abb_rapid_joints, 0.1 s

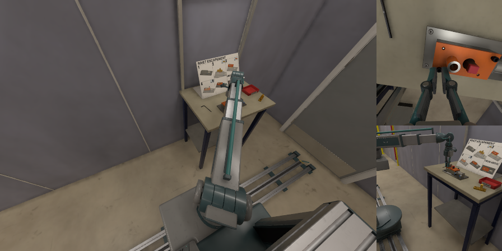R joints 42 97 117 117 0 -97 -55, 566 -458 915, 0 0 -100, 24 -97 0, 9. Torso joints 573. Base. Camera 24 137 1558, 58 -27 -77, -43 -90 0
MoveAbsJ [41.7,96.5,117.1,117.1,0.2,-96.5,-55.4], vmax, fine, tool0;
g_MoveTo 8.7;
Set_torso [573.5];
Set_base [0.0,0.0,0.0];

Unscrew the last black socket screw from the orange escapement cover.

MoveAbsJ [41.6,96.5,116.9,116.9,0.2,-96.5,-43.8], vmax, fine, tool0;
g_MoveTo 24.1;
Set_base [0.0,-0.2,0.0];
